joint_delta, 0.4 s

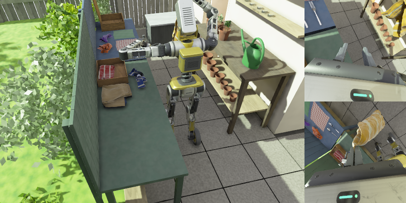R joints 125 21 -74 74 110 -105 96, 447 -59 1374, 25 23 -94, -52 -79 -33, 2. L joints 65 87 -71 128 84 -41 7, 425 249 1057, 54 -45 -71, -59 -80 6, 45. Torso joints 482. Base. Camera -1517 612 2112, 73 -14 -66, -22 -98 -3

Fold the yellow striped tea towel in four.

R500500500499500500500498 L500500500499500500500500 B376500497
